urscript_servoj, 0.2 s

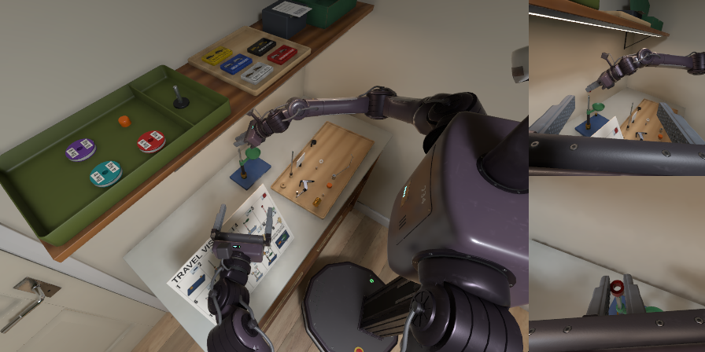R joints 43 46 -48 88 -31 -32 -106, 698 -228 260, 77 16 -62, 21 -98 0, 17. L joints 8 52 -6 115 -48 29 -128, 480 111 421, 28 -96 -8, -96 -28 3, 110. Torso joints 918. Base. Camera 297 355 988, 26 -52 -81, -92 -39 -5
servoj([0.7461, 0.8116, -0.8297, 1.5357, -0.5491, -0.5593, -1.8510]) # right
rq_move(215) # right
servoj([0.1384, 0.9114, -0.0969, 2.0101, -0.8308, 0.5002, -2.2415]) # left
rq_move(0) # left
set_torso([0.918])
set_base([0.000, 0.000, 0.0000])

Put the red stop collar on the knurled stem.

servoj([0.7508, 0.8008, -0.8349, 1.5074, -0.5645, -0.5397, -1.8588]) # right
rq_move(254) # right
servoj([0.1399, 0.9112, -0.0982, 2.0088, -0.8312, 0.5002, -2.2417]) # left
set_base([0.000, 0.000, 0.0003])
